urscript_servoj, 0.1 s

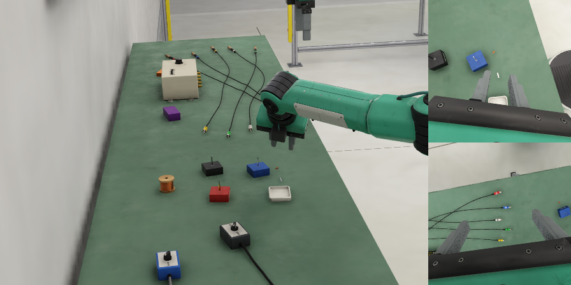R joints 119 62 -106 98 -75 97 -145, 567 -400 293, 0 0 -100, 0 100 0, 110. L joints 80 20 -85 72 -70 64 -68, 677 -35 111, -9 -61 -79, -94 32 -14, 31. Torso joints 645. Camera 894 1534 735, -3 -93 -36, -100 5 -5
servoj([2.0818, 1.0814, -1.8577, 1.7145, -1.3158, 1.7015, -2.5252]) # right
rq_move(0) # right
servoj([1.3922, 0.3553, -1.4765, 1.2631, -1.2219, 1.1149, -1.1795]) # left
rq_move(183) # left
set_torso([0.645])

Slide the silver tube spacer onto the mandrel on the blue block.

servoj([1.3356, 0.3670, -1.4736, 1.2840, -1.2350, 0.9901, -1.0574]) # left
